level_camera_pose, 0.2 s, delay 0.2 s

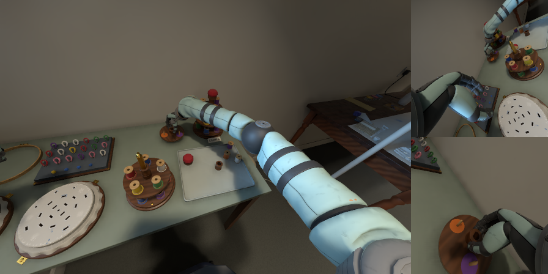R -126 473 511, -10 99 -9, -66 0 75, 23, tips 13 21 104, 20 56 105, 5 56 105. L -389 247 133, 1 100 0, -27 0 -96, 39, tips 12 -13 104, 20 -65 105, 5 -65 105. Base. Head -20 31. Camera 519, 6 71 70, 100 -9 0
R468618378490599491434500575023t500500500i500500500m500500500 L403562283501600500473500404039t500500500i500500500m500500500 B500500500 E500500

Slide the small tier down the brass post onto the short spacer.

R467603362493599488414500552008t502519495i498489497m500492497 Li500499500
